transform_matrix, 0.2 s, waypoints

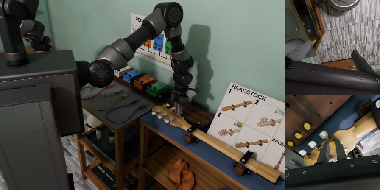R 146 -675 93, 0 0 -100, -100 2 0, 18. L 454 -52 211, 0 0 -100, 0 100 0, 110. Base. Camera -745 -138 829, 79 -30 -53, -33 -94 3
right matrix: -0.016 -1.000 -0.001 0.146 -1.000 0.016 -0.004 -0.675 0.004 0.000 -1.000 0.093; gripper: 0.018
left matrix: -1.000 -0.001 -0.001 0.454 -0.001 1.000 0.001 -0.052 0.001 0.001 -1.000 0.211; gripper: 0.110
base: 0.000 0.000 0.000

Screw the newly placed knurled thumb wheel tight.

right matrix: -0.536 -0.844 -0.003 0.145 -0.844 0.536 -0.003 -0.675 0.004 0.001 -1.000 0.091; gripper: 0.014
left matrix: -1.000 -0.001 -0.001 0.454 -0.001 1.000 0.000 -0.052 0.001 0.000 -1.000 0.211
